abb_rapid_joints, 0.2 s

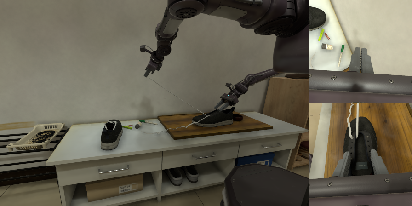R joints 63 32 -98 81 -28 17 -134, 487 37 530, 1 77 -64, 100 -1 0, 41. L joints 72 98 -78 110 -41 -24 -17, 528 531 753, 69 27 -67, 71 -44 56, 2. Torso joints 470. Base. Camera -331 704 808, 94 -25 -25, -25 -97 2
T_ROB_R: MoveAbsJ [63.0,32.1,-98.0,80.8,-27.7,17.2,-134.3], vmax, fine, tool0;
T_ROB_R: g_MoveTo 40.5;
T_ROB_L: MoveAbsJ [71.7,98.0,-77.8,110.0,-40.6,-23.9,-17.5], vmax, fine, tool0;
T_ROB_L: g_MoveTo 1.7;
Set_torso [470.0];
Set_base [0.0,0.0,0.0];

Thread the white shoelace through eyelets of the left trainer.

T_ROB_R: MoveAbsJ [63.1,32.1,-98.1,80.8,-28.0,17.1,-134.2], vmax, fine, tool0;
T_ROB_R: g_MoveTo 40.0;
T_ROB_L: MoveAbsJ [75.9,98.1,-80.0,108.0,-42.0,-22.3,-19.0], vmax, fine, tool0;
T_ROB_L: g_MoveTo 0.0;
Set_torso [469.2];
Set_base [0.0,0.2,0.0];
